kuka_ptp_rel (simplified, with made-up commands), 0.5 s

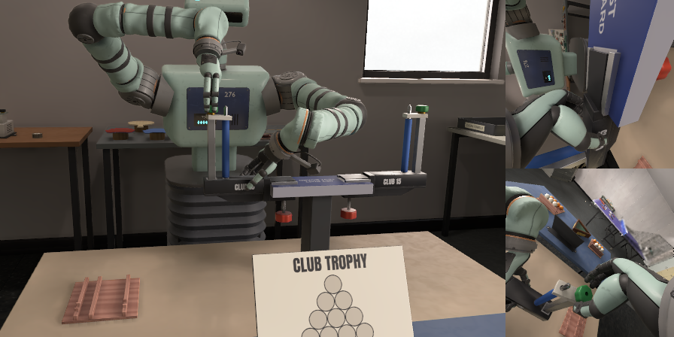R joints 125 53 -84 107 116 -103 121, 502 -63 399, 0 0 -100, 99 -15 0, 37, tips 12 14 105, 18 64 106, 3 64 105. L joints 83 36 -63 67 -85 114 -5, 494 18 221, 0 -67 -75, 100 -1 0, 34, tips 13 -12 105, 18 -58 105, 3 -59 105. Torso joints 217. Base. Camera 1561 -181 498, -96 19 -22, 19 98 2

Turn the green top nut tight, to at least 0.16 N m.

R: PTP_REL {A1 -19.91, A2 6.13, A3 21.24, A4 -1.75, A5 1.00, A6 18.30, A7 -65.33}
R: GRIP(25.6)
R: SET_thumb({thumb_x 1.0, thumb_y 5.8, thumb_z 0.0})
R: SET_index({index_x -1.0, index_y -5.9, index_z -0.7})
R: SET_middle({middle_x 1.0, middle_y -5.1, middle_z 0.0})
L: PTP_REL {A1 -0.02, A2 0.02, A3 0.01, A4 0.06, A5 0.00, A6 -0.03, A7 0.03}
L: GRIP(19.2)
